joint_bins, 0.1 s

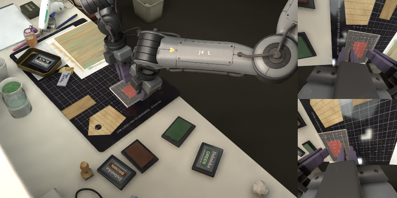R joints 61 34 -91 94 -61 -17 143, 429 -98 77, 0 24 -97, -2 -97 -24, 15. L joints 51 17 -75 82 -72 -29 140, 430 -5 76, 0 -24 -97, -1 -97 24, 15. Torso joints 648. Base. Camera 845 565 884, -39 -51 -76, -78 63 -2

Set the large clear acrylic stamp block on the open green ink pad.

128 129 128 128 128 128 128 35 128 128 128 128 128 128 128 33 128 125 150 128
